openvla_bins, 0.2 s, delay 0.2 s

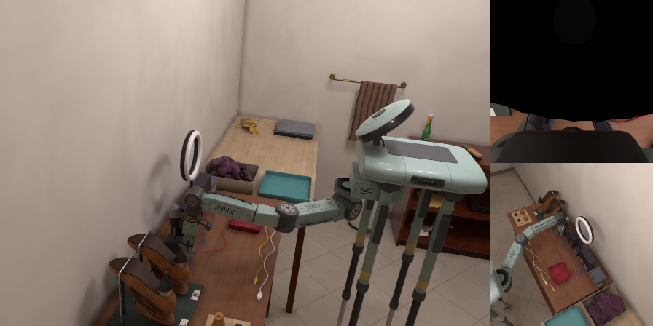R -233 353 1741, -15 89 43, 17 -40 90, 22. Base. Camera 1921, 8 -90 -42

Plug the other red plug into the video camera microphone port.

140 120 123 128 128 128 46 128 128 128
